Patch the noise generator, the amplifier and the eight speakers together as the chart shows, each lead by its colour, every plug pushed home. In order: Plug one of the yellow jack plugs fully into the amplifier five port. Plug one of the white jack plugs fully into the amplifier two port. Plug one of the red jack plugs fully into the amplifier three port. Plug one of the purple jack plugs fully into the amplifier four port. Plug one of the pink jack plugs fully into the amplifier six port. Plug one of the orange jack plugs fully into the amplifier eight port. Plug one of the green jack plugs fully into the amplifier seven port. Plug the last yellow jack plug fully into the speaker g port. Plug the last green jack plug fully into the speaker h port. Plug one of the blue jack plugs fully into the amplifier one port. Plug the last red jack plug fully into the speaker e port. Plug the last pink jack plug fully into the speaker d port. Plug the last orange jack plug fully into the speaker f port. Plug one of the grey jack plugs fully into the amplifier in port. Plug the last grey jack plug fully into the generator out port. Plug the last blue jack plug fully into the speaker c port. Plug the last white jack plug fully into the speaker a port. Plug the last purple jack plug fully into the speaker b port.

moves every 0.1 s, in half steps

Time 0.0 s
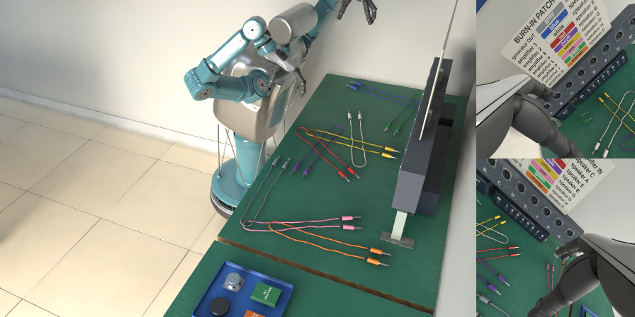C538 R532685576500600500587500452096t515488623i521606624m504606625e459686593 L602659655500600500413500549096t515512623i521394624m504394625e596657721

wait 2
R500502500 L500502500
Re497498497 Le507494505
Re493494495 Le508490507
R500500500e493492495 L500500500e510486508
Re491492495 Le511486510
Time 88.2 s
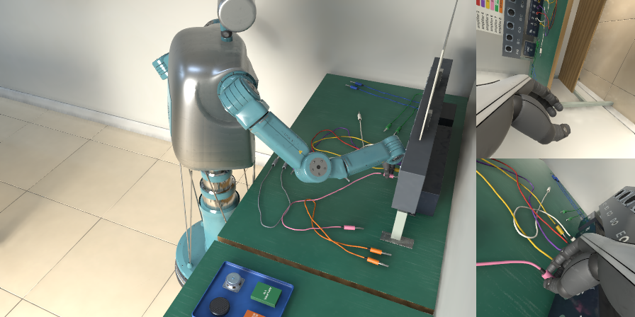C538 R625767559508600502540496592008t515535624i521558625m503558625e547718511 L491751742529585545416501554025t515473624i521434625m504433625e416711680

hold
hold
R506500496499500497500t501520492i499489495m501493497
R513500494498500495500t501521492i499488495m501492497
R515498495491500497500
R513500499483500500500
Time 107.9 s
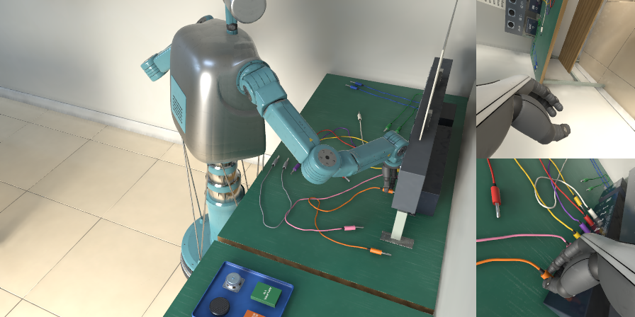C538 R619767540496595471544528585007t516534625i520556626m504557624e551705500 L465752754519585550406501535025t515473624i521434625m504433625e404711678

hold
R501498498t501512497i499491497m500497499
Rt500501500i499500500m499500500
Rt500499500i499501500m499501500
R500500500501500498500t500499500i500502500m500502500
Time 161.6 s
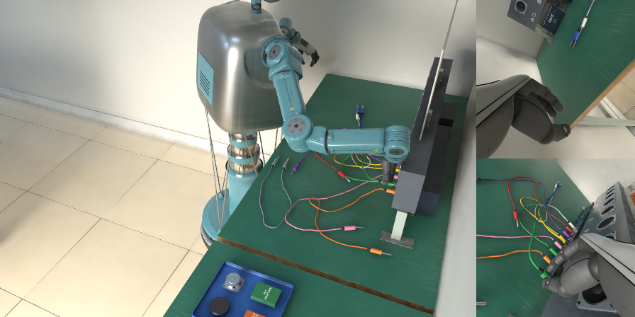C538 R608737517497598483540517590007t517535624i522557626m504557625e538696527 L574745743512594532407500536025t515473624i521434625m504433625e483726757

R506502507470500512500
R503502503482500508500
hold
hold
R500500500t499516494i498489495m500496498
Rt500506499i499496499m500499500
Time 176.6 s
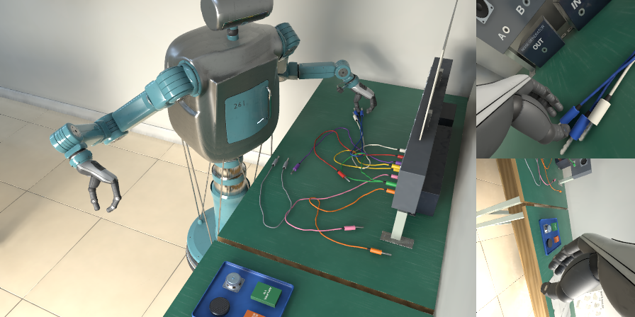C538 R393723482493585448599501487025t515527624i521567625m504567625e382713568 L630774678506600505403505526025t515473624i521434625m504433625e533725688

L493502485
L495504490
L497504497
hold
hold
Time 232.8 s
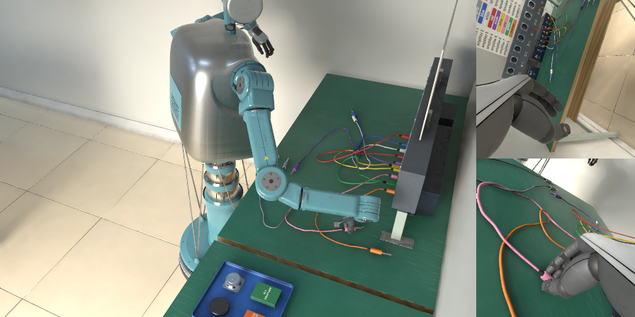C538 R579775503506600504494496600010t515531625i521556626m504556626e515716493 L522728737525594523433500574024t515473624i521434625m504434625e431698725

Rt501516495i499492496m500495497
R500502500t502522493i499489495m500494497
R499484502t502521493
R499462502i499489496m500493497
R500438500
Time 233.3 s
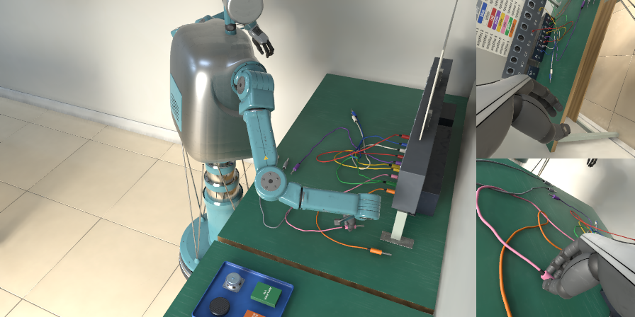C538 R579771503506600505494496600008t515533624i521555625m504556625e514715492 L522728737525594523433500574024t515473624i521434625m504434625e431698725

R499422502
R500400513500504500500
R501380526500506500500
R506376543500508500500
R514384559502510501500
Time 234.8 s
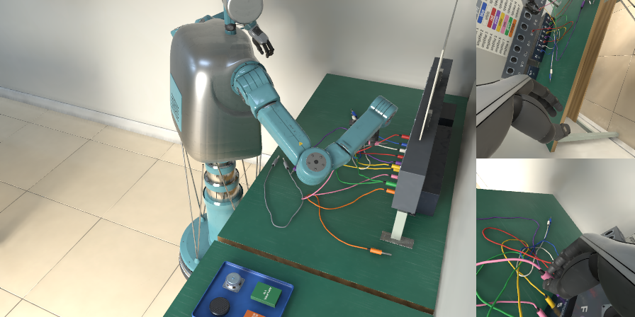C538 R608732566507600502526496596008t515533624i520556626m503556626e548707501 L522728736525594523433500574024t515473624i521434625m504434625e431698725

R567502625501516498500
R567504625501516498500
R567504623501516498500
R568506615501514498500
R570512586501512498500
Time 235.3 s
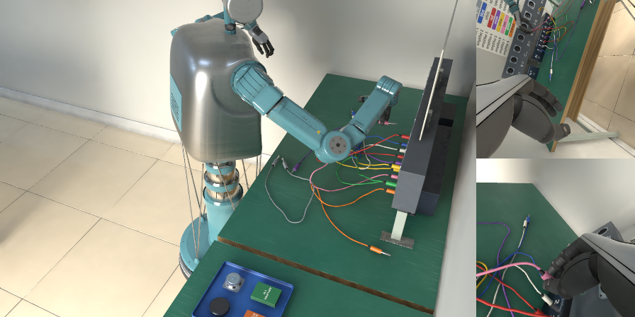C538 R626732597507600501539496592008t515533624i520556626m503556626e565710529 L522728737525594523433500574024t515473624i521434625m504434625e431698725

R573520551499508497500
R567526516499504497500
R553526494
R531518490501502498500
hold
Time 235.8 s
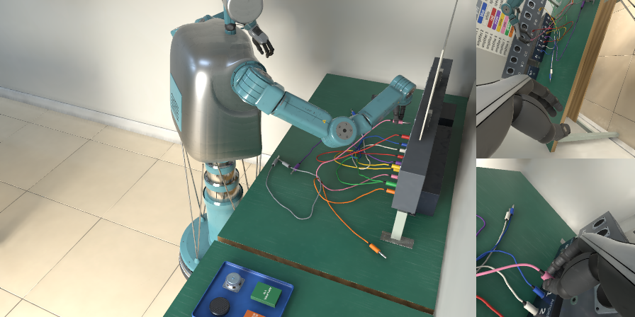C538 R640737602507600501543496590008t515533624i520556626m503556626e571706541 L522728737525594523433500574024t515473624i521434625m504434625e431698725

hold
hold
R508500501
R515498499501500503500t500519494
R516498497
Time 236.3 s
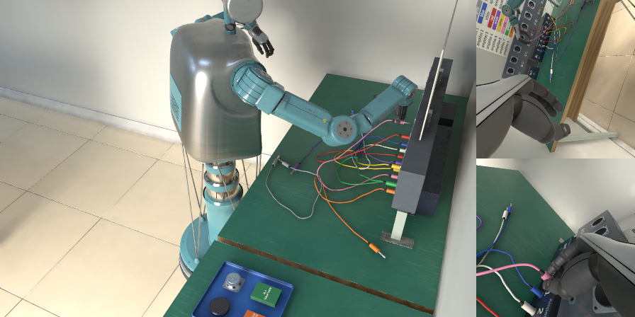C538 R642737602507600501544496590008t515533624i520555626m503556626e571705542 L522728737525594523433500574024t515473624i521434625m504434625e431698725

R515500495
R513500494
R511500493
R508500496
hold
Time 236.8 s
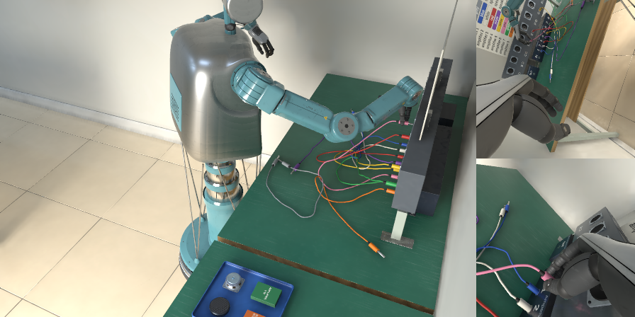C538 R645737601507600501544496590008t514533625i520555625m503556626e573704543 L522728737525594523433500574024t515473624i521434625m504434625e431698725

hold
hold
R508500496t502522492i500486494m501492496
R513500494
R517500496492500504500t502523491
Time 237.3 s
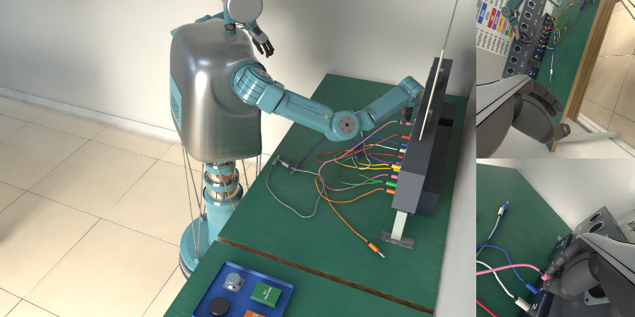C538 R646737600507600502544496590008t514533625i520555625m504556625e573703544 L522728737525594523433500574024t515473624i521434625m504434625e431698725

R513500499485500507500
R512500502475500510500
R509502505469500514500
R509500505467500515500
R507500505469500514500
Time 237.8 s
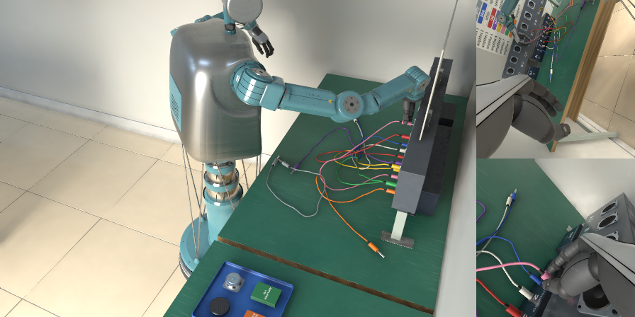C538 R648737600496598480543519588007t515533624i520555625m504555625e578690557 L522728737525594523433500574024t515473624i521434625m504434625e431698725

R504500501480500508500
hold
hold
hold
Rt500522492
Rt500511496i500492497m500496498
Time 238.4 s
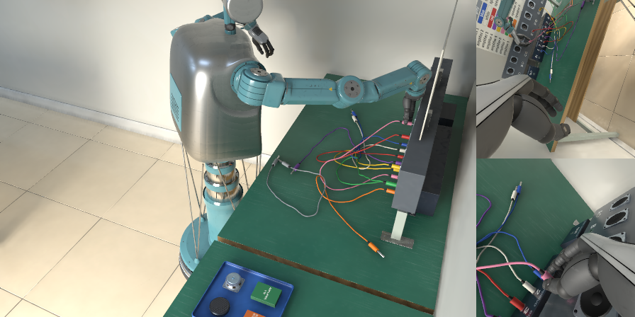C538 R648737600493596472542528586007t515533624i520555625m504555625e579684564 L522728737525594523433500574024t515473624i521434625m504434625e431698725

R501500498t501500500i500499500m500500501
Rt500499500i500501500m500501500
Rt500499500i500502500m500502500
R497500501500500496500t500499499i500503499m500502499
R490502503501498485500t500498500i500503500m500503500
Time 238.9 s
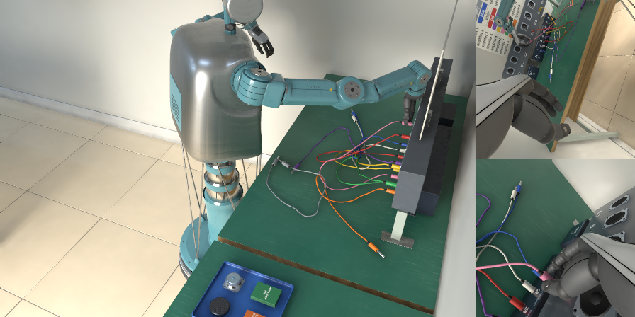C538 R648737600494596472542528586012t515530625i521557625m504557625e579686563 L522728737525594523433500574024t515473624i521434625m504434625e431698725

R483504504502494477500t500497500i500506500m500506500
R477504504501494468500
R476502506502494465500t500499500
R474502507503494463500t500502500
R474502507503494463500
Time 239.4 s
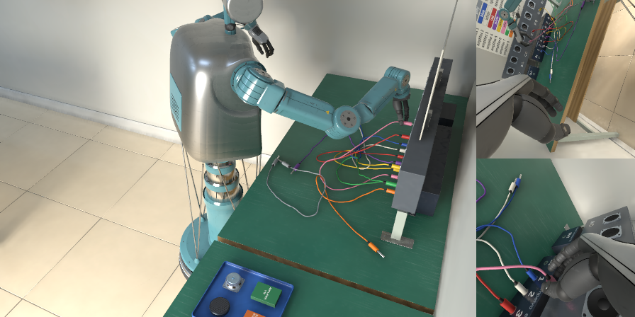C538 R644738601522594474544515589020t515528624i521563625m504563625e573703545 L522728737525594523433500574024t515473624i521434625m504434625e431698725

R473504509501496462500
R478504509502496467500
R482504508502496471500
R488502504501498479500
R493502502
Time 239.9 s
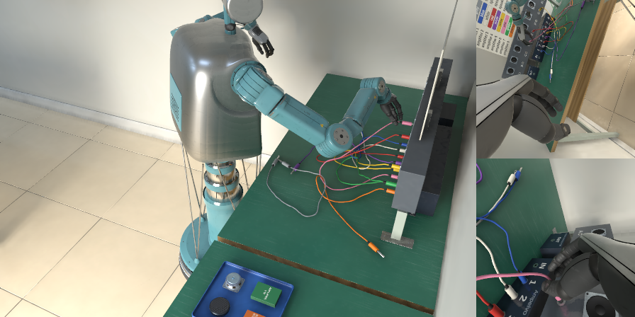C538 R639738603548584476544501590018t515530624i521563625m504563625e566712536 L522728737525594523433500574024t515473624i521434625m504434625e431698725

hold
hold
hold
Rt500503500i500497500m500497500
Rt500505500i500495500m500495500
Rt500505500i500495500m500495500
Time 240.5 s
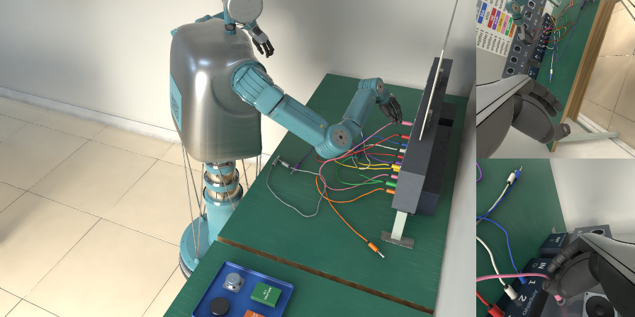C538 R639739603549584476544500590014t515532625i521561626m504561626e566712536 L522728737525594523433500574024t515473624i521434625m504434625e431698725

Rt500505500i500495500m500494500
Rt500505500i500495500m500494500
Rt500505500i500494500m500494500
Rt500505500i500494500m500494500
Rt499506499i500494499m500494499
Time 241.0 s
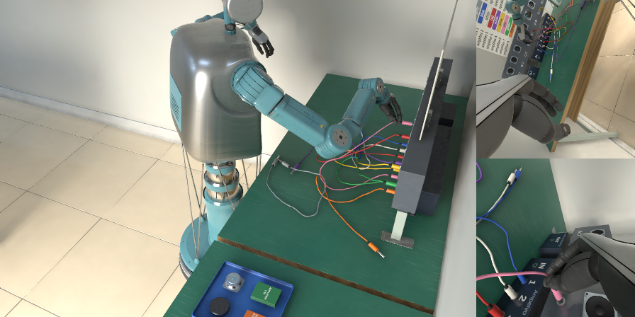C538 R639739603549584476544501590001t516537625i521554626m504553626e566712536 L522728737525594523433500574024t515473624i521434625m504434625e431698725

Rt499508499i500493498m501499499
Rt500511497i500493498m501496498
R503500499
R510500495
R521500489t500511496i499493497m500496498
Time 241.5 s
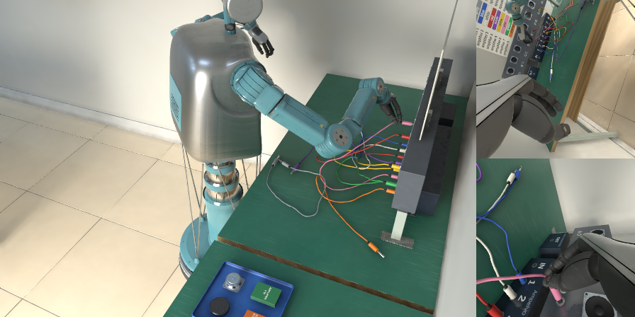C538 R640738603549584476543501590000t516538626i522551626m504550625e566712536 L522728737525594523433500574024t515473624i521434625m504434625e431698725

R529500485
R535502481m500497499
R538502478
R536500479
R526500482
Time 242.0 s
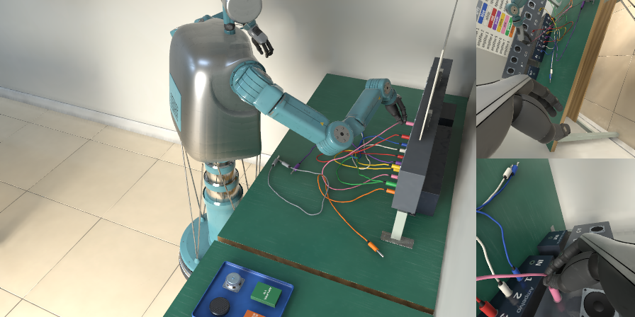C538 R644738602548585477542500591000t517539625i522552626m504547624e568710537 L522728737526594523433500574024t515473624i521434625m504434625e431698725

R525500479
hold
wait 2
R512500490499502497500t499508497i499494498m500501501
R503500497500500500500t499500499i500502500m500509502
R502500501t498492500i500511500m500516502
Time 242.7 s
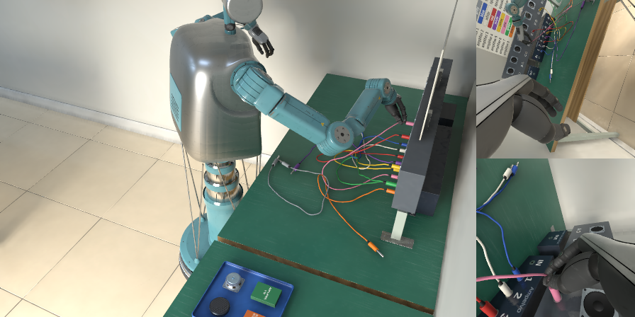C538 R644738602548585477542500591000t517538625i522554626m504552625e568710537 L522728736525594523433500574024t515473624i521434625m504434625e431698725

R503500499t498489499i500515500m500512500
Rt497488500i499513499m500511500
Rt497490499i500506499
Rt499497500
R497498501
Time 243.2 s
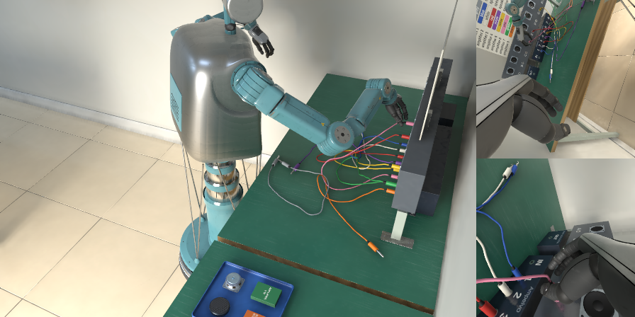C538 R644738602548585477542500591026t515525624i521567625m504566625e568710537 L522728736525594523433500574024t515473624i521434625m504434625e431698725

R495486502t500502500m500501500
R490472505
R481458510
R472454513
R461452520
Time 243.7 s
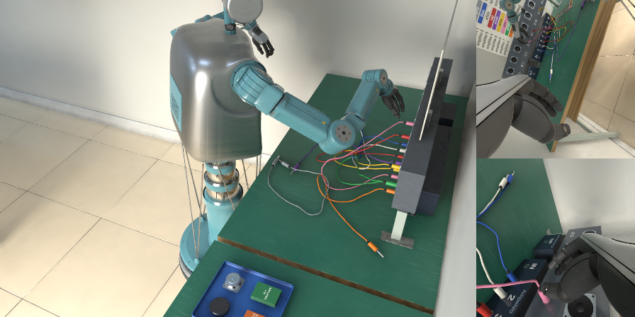C538 R639729604548585477542500591025t515527624i522567625m504566625e569708537 L522728737525594523433500574024t515473624i521434625m504434625e431698725

R450456524
R455464524
R466474517
R482486508
R495494502
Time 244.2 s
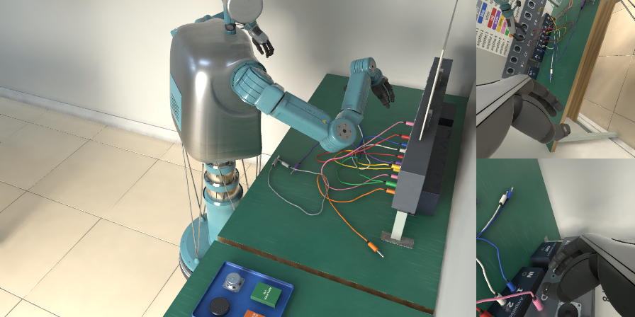C538 R631722609548585477542500591025t515527624i522567625m504566625e570708538 L522728737525594523433500574024t515473624i521434625m504434625e431698725

hold
hold
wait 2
Re492520516
Re482536532
Re477540538
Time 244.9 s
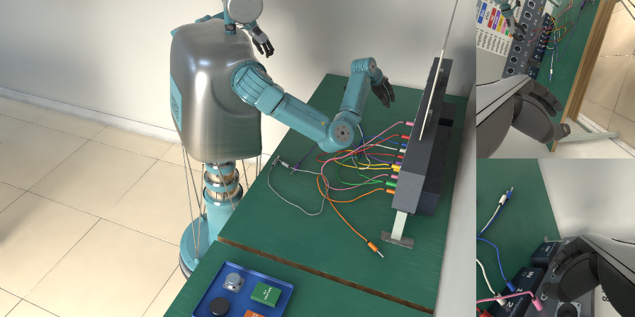C538 R631722609548585477542500591025t515527624i522567625m504566625e568711541 L522728737525594523433500574024t515473624i521434625m504434625e431698725

Re482530532
hold
hold
R500500500
hold
hold
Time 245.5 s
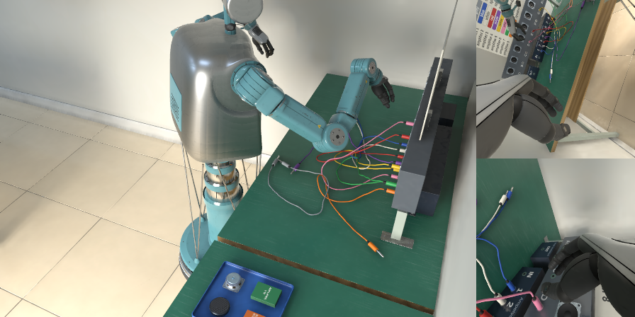C538 R631722609548585477542500591025t515527624i522567625m504566625e566715545 L522728737525594523433500574024t515473624i521434625m504434625e431698725

R491502478501494503500
R479502452503486503500
R464504418506476507500
R455506396509470510500
R448506381510464512500e442500374
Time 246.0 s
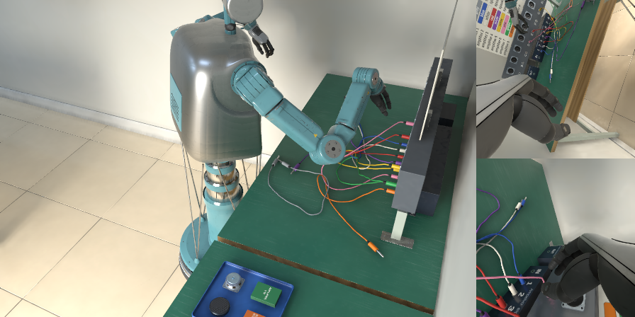C538 R624723594547587488528498596025t515527624i522567625m504566625e560716528 L522728737525594523433500574024t515473624i521434625m504434625e431698725

R444506375510462514500e433488377
R443506372508462514500e430476384
R446506371508462514500e431470400
R446506371507460515500e434470418
R447506374504460517500e444472439
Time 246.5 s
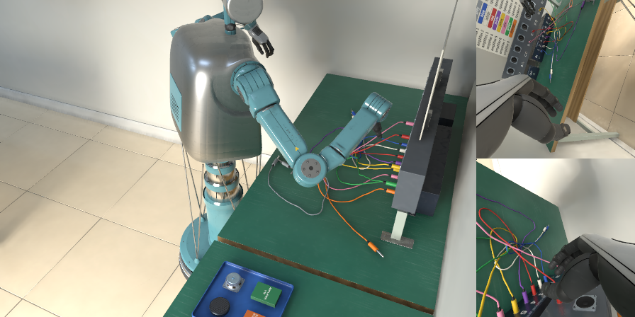C538 R609725562537592510494492599025t515527624i522567625m504566625e542711500 L522728736526594523433500574024t515473624i521434625m504434625e431698725

R447506374504460517500
R447508374503462516500
R447510372503468516500
R450516370500476517500e467462462
R454522370498488516500e463448456
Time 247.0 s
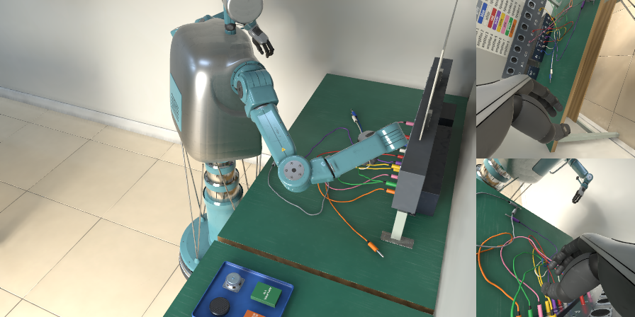C538 R595727530520596522466486593025t515527624i522567625m504566625e531704489 L522728737525594523433500574024t515473624i521434625m504434625e431698725

R460528372496504516500e460448459
R470536380494526515500e455472473
R479544390493544514500e455500488
R490548411493558512500e454520498
R500546432495564509500
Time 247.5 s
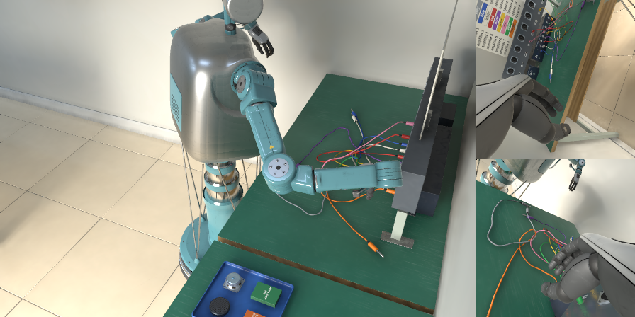C538 R588735502513598516487485598025t515527624i522567625m504566625e519700483 L522728737525594523433500574024t515473624i521434625m504434625e431698725

R505542451493566506500
R510538461493564506500
R513538466495564507500
R514538469495564507500
R514538469496564505500
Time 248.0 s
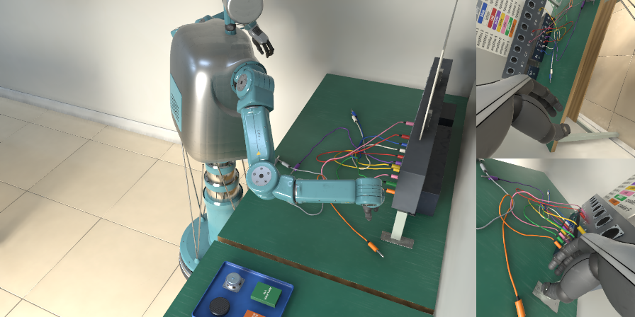C538 R590747489512599503550491586025t515527624i522567625m504566625e509707486 L522728736525594523433500574024t515473624i521434625m504434625e431698725

R514536469498564506500
R513540471500562506500
R512548473499556504500
R507554481499536502500
R503552493499518502500e497512509
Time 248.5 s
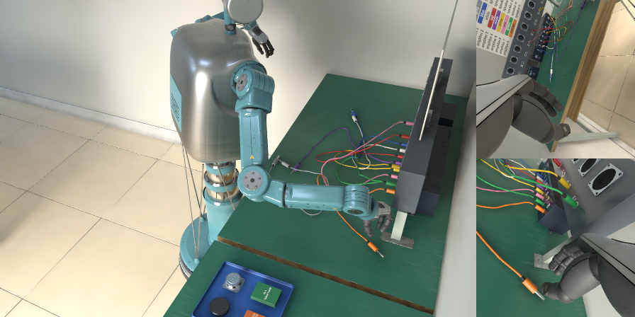C538 R593759482507600497585495552025t515527624i522567625m504566625e504713490 L522728737525594523433500574024t515473624i521434625m504434625e431698725

R501534498
hold
R500502500
hold
hold
R501516503500502500500
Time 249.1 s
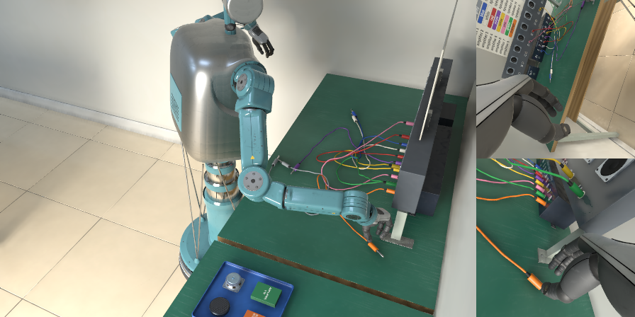C538 R593763482507600497586496550025t515527624i522567625m504566625e504714491 L522728737525594523433500574024t515473624i521434625m504434625e431698725

R502532507500504500500
R501540509500504500500
R502540507500504500500
R500534504500504500500
R501524503
